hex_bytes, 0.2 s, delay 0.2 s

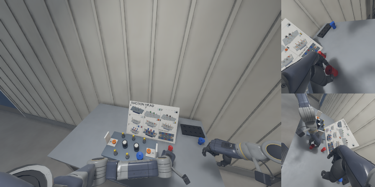R 352 523 218, 0 100 0, -72 0 70, 29, tips 15 16 124, 15 77 125, 6 43 74, -10 40 66, -21 39 60. L 181 715 265, 0 100 0, -57 0 -82, 16, tips 15 -25 125, 15 -69 126, 6 -43 74, -10 -40 66, -21 -39 60. Base. Camera 765, 0 54 84, 100 0 0

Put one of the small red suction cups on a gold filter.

800800800800800800B388008008008008008008008008008008008008008008008088027607FC7FF81DDFA7FF7E57F680180D7FE8008007F18018007EB800800800800800800
